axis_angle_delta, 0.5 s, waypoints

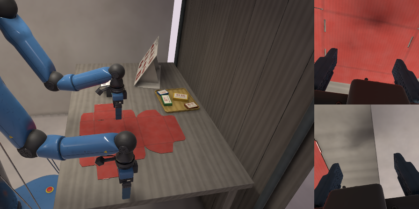R 506 -347 86, -2 0 -100, 0 -100 0, 88. L 525 59 146, 0 0 -100, 0 -100 0, 94. Base. Camera 431 -904 843, 25 79 -56, 97 -25 8

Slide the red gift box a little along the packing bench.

right position: -0.7 15.7 -1.6; rotation: -0.25 0.84 -0.48 1.1; gripper: 0.6
left position: -1.9 4.6 -4.6; rotation: -0.22 0.15 -0.96 0.5; gripper: 2.7
base: 0.0 0.0 0.0
